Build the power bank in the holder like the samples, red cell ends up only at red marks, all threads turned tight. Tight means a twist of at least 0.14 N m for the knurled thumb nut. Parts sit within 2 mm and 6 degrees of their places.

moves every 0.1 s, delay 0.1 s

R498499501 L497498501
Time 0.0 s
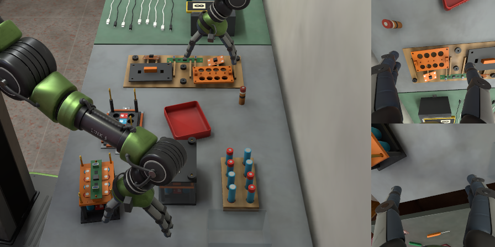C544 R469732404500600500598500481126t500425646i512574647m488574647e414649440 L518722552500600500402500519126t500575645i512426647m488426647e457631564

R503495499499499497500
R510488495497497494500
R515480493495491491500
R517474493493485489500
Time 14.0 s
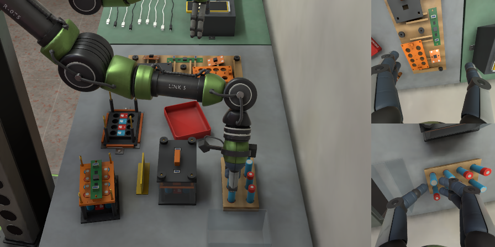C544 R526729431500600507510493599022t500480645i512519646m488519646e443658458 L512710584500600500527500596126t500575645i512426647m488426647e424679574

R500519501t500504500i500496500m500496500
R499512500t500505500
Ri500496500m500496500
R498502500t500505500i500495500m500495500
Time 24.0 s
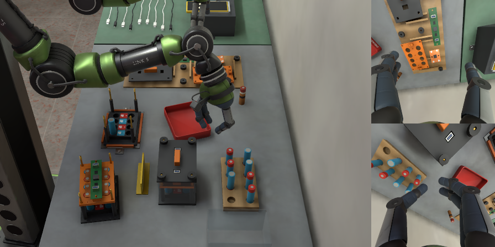C544 R515716468494600505425492565022t500480645i512519646m488519646e420673471 L512710584500600500527500596126t500575645i512426647m488426647e424679574

R528529490
R515530495
R505522498
hold
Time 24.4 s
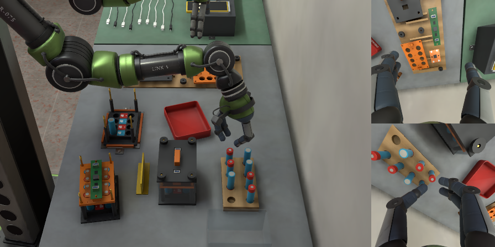C544 R528725463494600505425493565022t500480645i512519646m488519646e430668470 L512710584500600500527500596126t500575645i512426647m488426647e424679574

hold
hold
hold
hold
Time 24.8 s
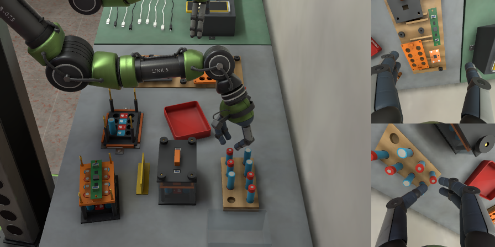C544 R528727463495600505424493565022t500480645i512519646m488519646e431668470 L512710584500600500527500596126t500575645i512426647m488426647e424679574

hold
R499509500
R499518499500501501500
R498523499
R499520499t500503500i500496500m500497500
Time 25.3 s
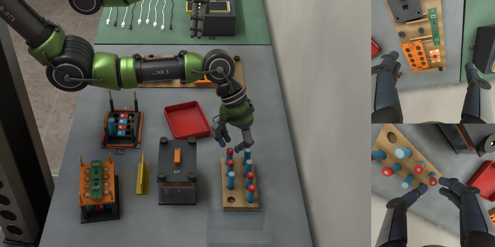C544 R528730463495600505425493565022t500480645i512519646m488519646e431668470 L512710584500600500527500596126t500575645i512426647m488426647e424679574

R499514499t500504500m500496500
Ri500495500
Rt500504500i500495500m500496500
Rt500504500i500495500m500496500
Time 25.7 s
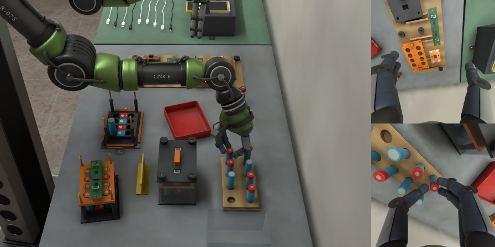C544 R528735463494600505425493566015t500484645i512515646m488516646e432667470 L512710584500600500527500596126t500575645i512426647m488426647e424679574

Rt500504500i500495500m500496500
Rt500499500i500499500m500500501
Rt500504498i500497498m500497498
Rt500509496i500493497m500493497
Rt500513495i500491496m500491496
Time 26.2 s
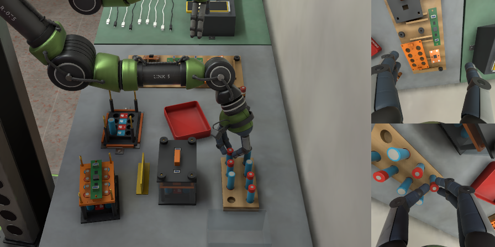C544 R528735463494600505425493566011t500485646i512512647m488514647e432667470 L512710584500600500527500596126t500575645i512426647m488426647e424679574

hold
Rm500491497
Ri500491497
hold
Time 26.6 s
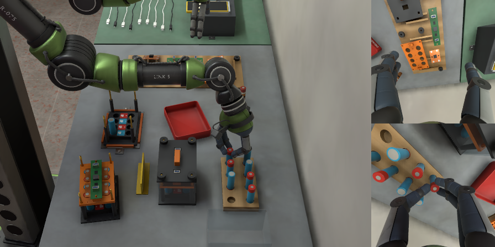C544 R528735463494600505425493566008t500487644i512512646m488513646e432667470 L512710584500600500527500596126t500575645i512426647m488426647e424679574

R499497500
R498490500
R496480501500499499500
R489471506500497499500
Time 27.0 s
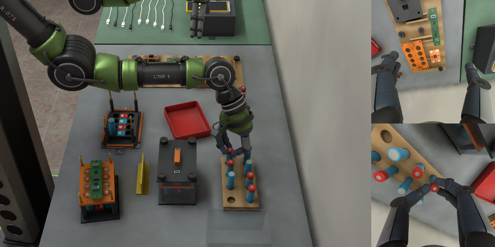C544 R528734463494600505425493566008t500487644i512511646m488513646e432667470 L512710584500600500527500596126t500575645i512426647m488426647e424679574

R480466511500494500500
R464470521500490500500
R450478529500486501500
R437486536500482501500
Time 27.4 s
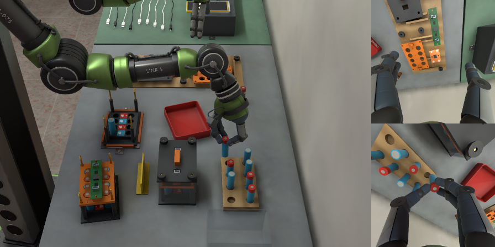C544 R524726465495600504423493563008t500487644i512511646m488513646e425671470 L512710584500600500527500596126t500575645i512426647m488426647e424679574

R431490539501480501500
R428492541501479501500
R427492542501479501500
R427493542500479501500
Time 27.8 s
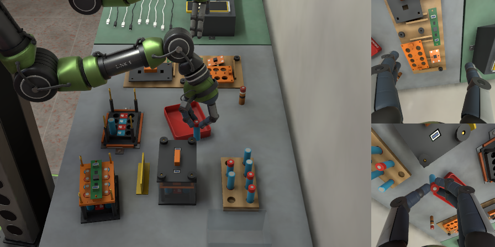C544 R503721478494600503411493545008t500487644i512511646m488513646e406678472 L512710584500600500527500596126t500575645i512426647m488426647e424679574

R427493542500479501500
R427493542501479501500
R428493541501479501500
R429493540501479501500
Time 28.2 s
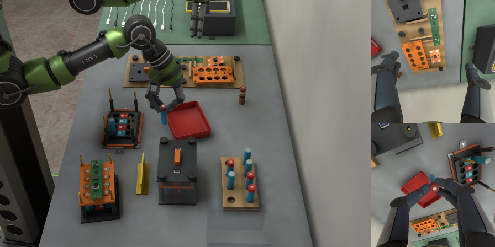C544 R480719492493600501403493523008t500487644i512511646m488513646e387681470 L512710584500600500527500596126t500575645i512426647m488426647e424679574

R431494539501480501500
R438495535500482501500
R446496531500484501500
R456496526501487501500
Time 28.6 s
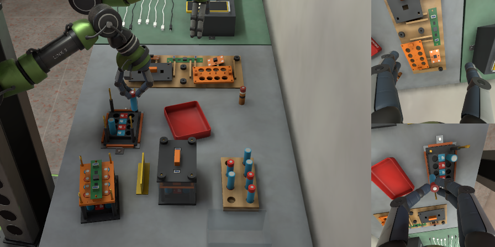C544 R459717505492600500400492502008t500487644i512511646m488513646e373681463 L512710584500600500527500596126t500575645i512426647m488426647e424679574

R465497520501490501500
R477498513
hold
hold
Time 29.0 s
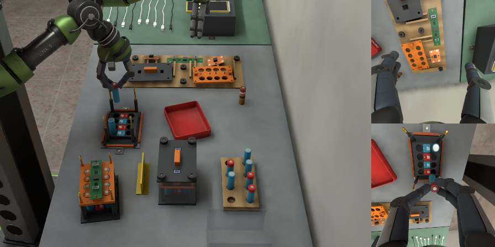C544 R448716511492600499401492490008t500487644i512511646m488513646e369680458 L512710584500600500527500596126t500575645i512426647m488426647e424679574

hold
R499499500500500501500
hold
hold
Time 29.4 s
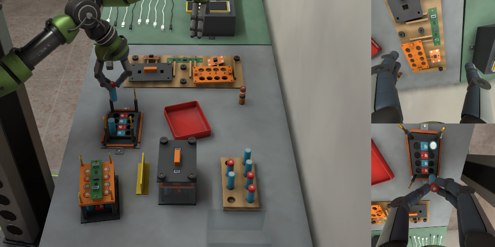C544 R446716512491600499401491488008t500487644i512511646m488513646e369680457 L512710584500600500527500596126t500575645i512426647m488426647e424679574

hold
R498509499
R498518498
R497527498t500509496i500491496m500490496
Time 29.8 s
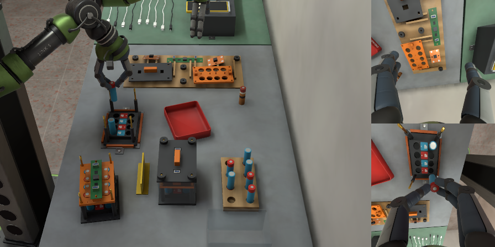C544 R446716512491600499401491488008t500487644i512511646m488513646e369680457 L512710584500600500527500596126t500575645i512426647m488426647e424679574

R498531498
R498529499
R499525499
R499519500
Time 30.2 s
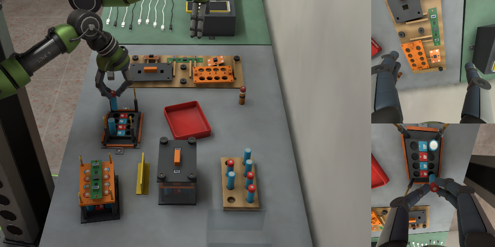C544 R446725512491600499401491488008t500487644i512511646m488513646e367680456 L512710584500600500527500596126t500575645i512426647m488426647e424679574

R499513500
R499509500
R499507500
R499506500
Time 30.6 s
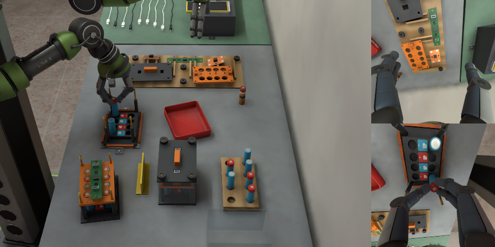C544 R446731512491600499401491488008t500487644i512511646m488513646e367679456 L512710584500600500527500596126t500575645i512426647m488426647e424679574

R499504500
hold
R499501500
hold
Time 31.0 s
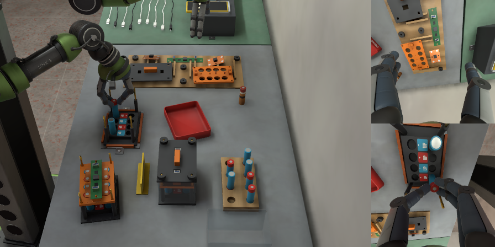C544 R446732512491600499401491488008t500487644i512511646m488513646e367679456 L512710584500600500527500596126t500575645i512426647m488426647e424679574

hold
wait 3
R499502500
R499504500
R499506500
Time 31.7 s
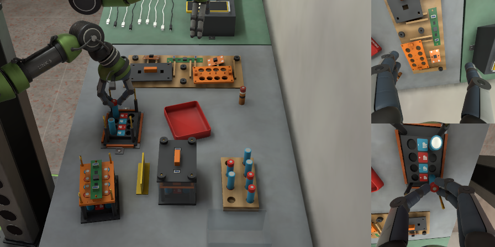C544 R446733512491600499401491488008t500487644i512511646m488513646e367679456 L512710584500600500527500596126t500575645i512426647m488426647e424679574

R499505499t500507497i500494497m500493497
R499504499t500503499i500498499m500498499
Rt500499500i500501500m500501500
Rt500498500i500502500m500502500
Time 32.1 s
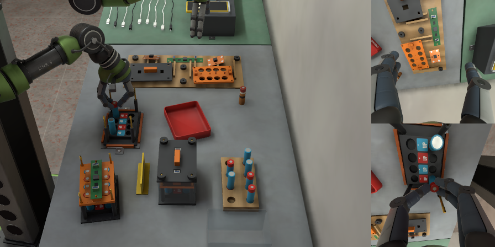C544 R446734512491600499401491488009t500487644i512511646m488513646e367679456 L512710584500600500527500596126t500575645i512426647m488426647e424679574

Rt500496500i500503500m500503500
R499500500t500496500i500504500m500504500
hold
Ri500504500
Rt500499500i500503500m500502500
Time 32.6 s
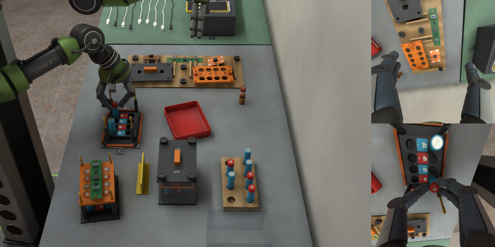C544 R446735512491600499401491488017t500482645i512515646m488517646e367679456 L512710584500600500527500596126t500575645i512426647m488426647e424679574

Rt500498500
R499497500t500498501
R500488500i500501501
R503478498
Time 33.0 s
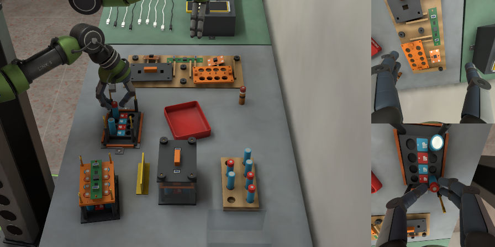C544 R446735512491600499401491488021t500480645i512518646m488519646e367679456 L512710584500600500527500596126t500575645i512426647m488426647e424679574

R517477491500502499500
R534481482500504499500
R552489474500506499500
R564494467500508500500
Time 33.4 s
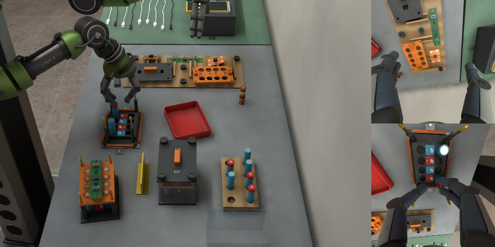C544 R452728509491600500401491491023t500479646i512519647m488519646e368680458 L512710584500600500527500596126t500575645i512426647m488426647e424679574

R571497463500509499500
R575499461500509499500
R576499460499509499500
R577499460499509499500
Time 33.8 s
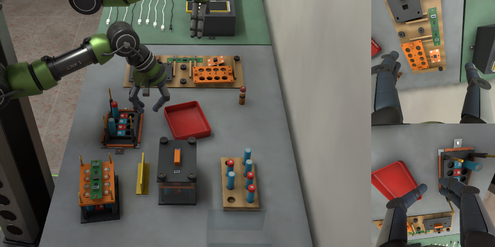C544 R471727499491600501400491499023t500479646i512519647m488519646e379681467 L512710584500600500527500596126t500575645i512426647m488426647e424679574

R577498460499510499500
R577499460500510498500
R577498460500510498500
R577499460499509498500
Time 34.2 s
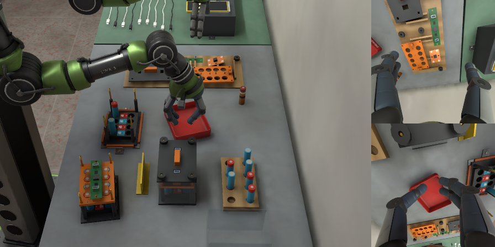C544 R499727485492600501401492511023t500479646i512519647m488519646e399680471 L512710584500600500527500596126t500575645i512426647m488426647e424679574

R575498461499509499500
R572498462499509499500
R566498466500508499500
R558498470500507498500
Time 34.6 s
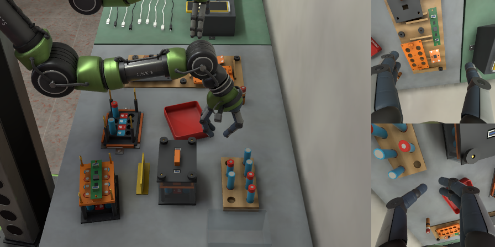C544 R523727472492600502402492520023t500479646i512519647m488519646e421673471 L512710584500600500527500596126t500575645i512426647m488426647e424679574

R546498476500506498500
R535498481
R522498488499503499500
hold
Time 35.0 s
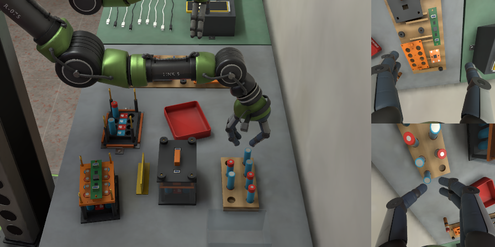C544 R537727465493600502404493526023t500479646i512519647m488519646e437664468 L512710584500600500527500596126t500575645i512426647m488426647e424679574

hold
hold
hold
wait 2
R499509499
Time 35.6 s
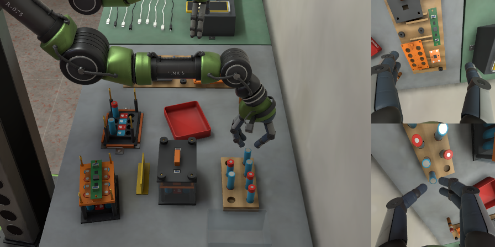C544 R540727464494600502404493527023t500479646i512519647m488519646e440661468 L512710584500600500527500596126t500575645i512426647m488426647e424679574

R499518498501500500500
R499523498
R499521499t500504500i500495500m500497501
R499513500t500505500i500494500m500496501
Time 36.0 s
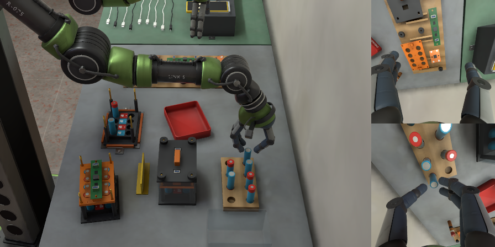C544 R540731463493600502404493527023t500479646i512519647m488519646e441660467 L512710584500600500527500596126t500575645i512426647m488426647e424679574

Rt500505500i500494499m500496500
Rt500505500i500494500m500494500
Rt500505500i500494500m500494500
Rt500503500
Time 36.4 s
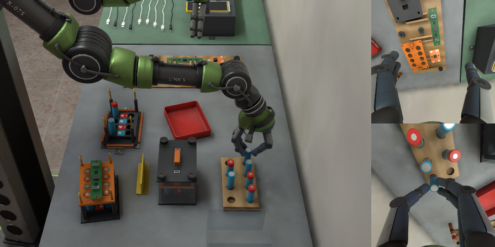C544 R540735463494600503404493527013t500485646i512513647m488515647e442660467 L512710584500600500527500596126t500575645i512426647m488426647e424679574

Rt500503499i500498499m500498499
Rt500508496i500495497m500495497
Rt500513494i500491495m500491495
Rt500513494i500490495m500490495
Ri500489496m500489496
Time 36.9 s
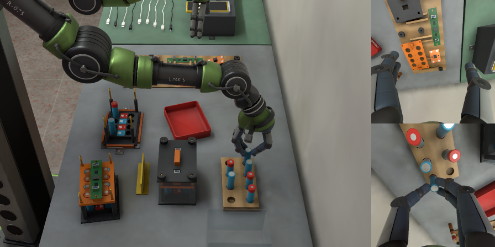C544 R540735463493600503404493527008t500487645i512511647m488513647e442660467 L512710584500600500527500596126t500575645i512426647m488426647e424679574

Ri500490496
hold
hold
R499498499
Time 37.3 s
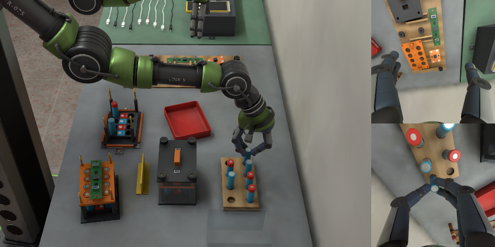C544 R540735463494600502404493527008t500487645i512511646m488513646e442660467 L512710584500600500527500596126t500575645i512426647m488426647e424679574

R499490499
R496480501
R485475506500498500500
R469476513500496500500
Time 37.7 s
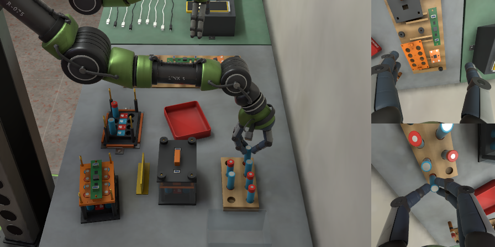C544 R540732463494600502404493527008t500487645i512511646m488513647e441660467 L512710584500600500527500596126t500575645i512426647m488426647e424679574

R450481521500493501500
R436485527500491501500
R427488531500490501500
R422489533500489501500
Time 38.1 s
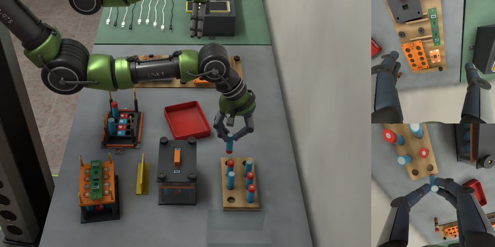C544 R525726470493600502402493520008t500487645i512511646m488513647e428670469 L512710584500600500527500596126t500575645i512426647m488426647e424679574

R420489534500489501500
R419490535500488501500
R418490535500488501500
R418490535500488501500
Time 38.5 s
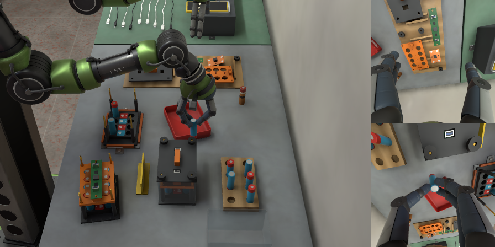C544 R501722481493600500401493508008t500487645i512511646m488513647e405678471 L512710584500600500527500596126t500575645i512426647m488426647e424679574

R418490535501489501500
R418490535501489501500
R420491534501489501500
R423491532500489501500
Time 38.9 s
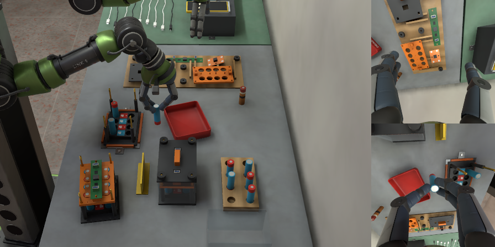C544 R478720491493600500400493497008t500487645i512511646m488513647e383681468 L512710584500600500527500596126t500575645i512426647m488426647e424679574

R430492530500490501500
R438493526500491502500
R449494522501493502500
R460496517501495501500
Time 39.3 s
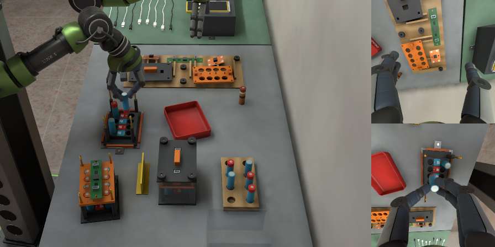C544 R454717502492600498401492485008t500487645i512511646m488513647e368680461 L512710584500600500527500596126t500575645i512426647m488426647e424679574

R474497511
R486499505500498500500
R494499502
hold
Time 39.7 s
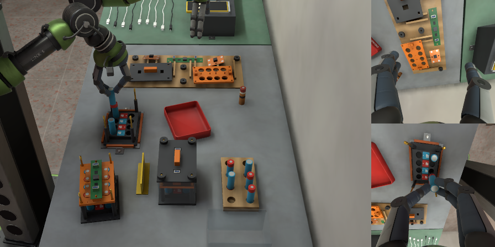C544 R446716506492600499402492482008t500487645i512511646m488513647e364679456 L512710584500600500527500596126t500575645i512426647m488426647e424679574

R499499500500500501500
R499500500
hold
hold
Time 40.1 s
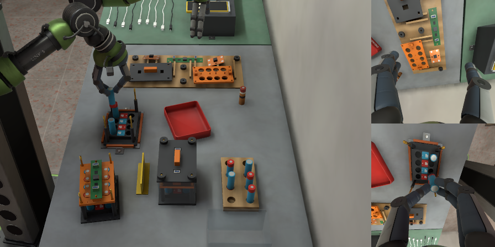C544 R446716506491600499402491481008t500487645i512511646m488513647e364679456 L512710584500600500527500596126t500575645i512426647m488426647e424679574

hold
R499508501
R499517501
R499526501
R499530500
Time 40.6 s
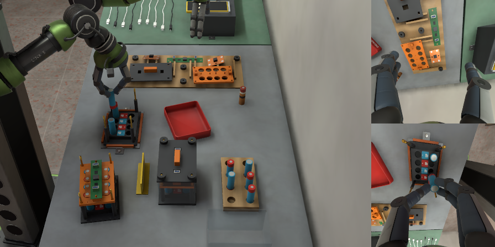C544 R446718506491600499402491481008t500487645i512511646m488513647e364679456 L512710584500600500527500596126t500575645i512426647m488426647e424679574

R499529500
R498525500
R499519500
R499513500
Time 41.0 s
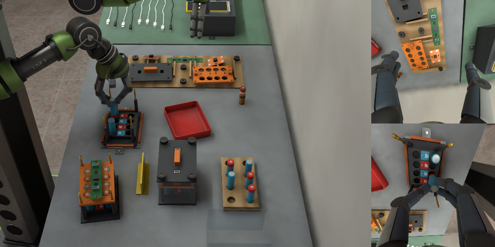C544 R446727506491600498402491481008t500487645i512511646m488513647e363679455 L512710584500600500527500596126t500575645i512426647m488426647e424679574

R499510500
R499507500
R499506500
R499504500
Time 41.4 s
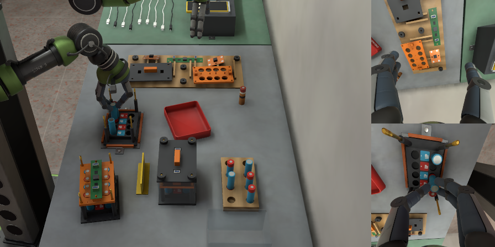C544 R446731506491600499402491481008t500487645i512511646m488513647e362678455 L512710584500600500527500596126t500575645i512426647m488426647e424679574

hold
R499501500
hold
hold
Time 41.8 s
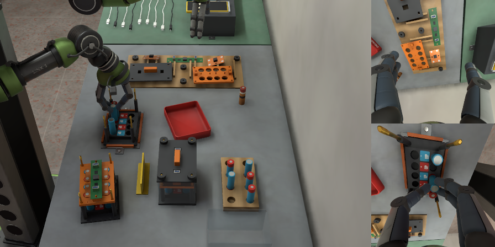C544 R446732506491600499402491481008t500487645i512511646m488513647e362678455 L512710584500600500527500596126t500575645i512426647m488426647e424679574

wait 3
R499502500t500511496i500489496
R499504500
R499506500
R499505500t500508497i500492497m500492497
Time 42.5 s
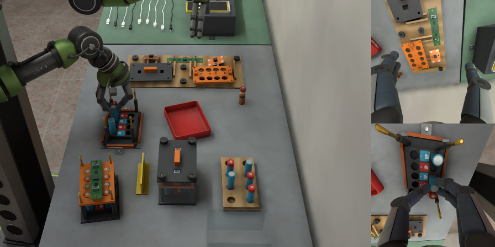C544 R446733506491600499402491481008t500487645i512511647m488513646e362678454 L512710584500600500527500596126t500575645i512426647m488426647e424679574

Rt500503499i500498499m500497499
R499501500t500499500i500501500m500501500
R499501500t500498500i500502500m500503500
Rt500497500i500503500m500504500
Rt500496500i500504500m500504500
